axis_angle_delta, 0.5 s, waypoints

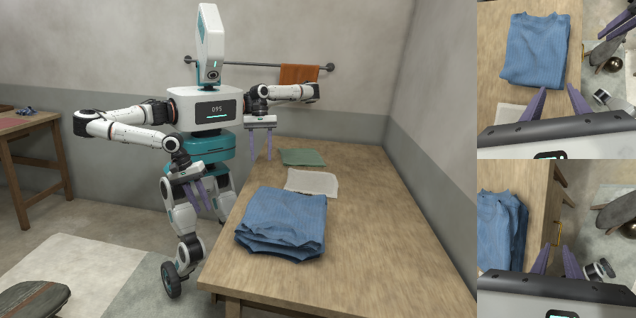R 445 -217 855, 28 28 -92, -65 -64 -40, 32. L 414 57 986, 33 -13 -94, -57 -82 -8, 54. Base. Camera 1291 -625 1432, -77 51 -38, 54 84 3

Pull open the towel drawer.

right position: 1.1 0.9 -8.9; rotation: 0.73 -0.65 -0.19 1.6
left position: 0.0 0.0 0.0
base: 0.0 0.0 0.0
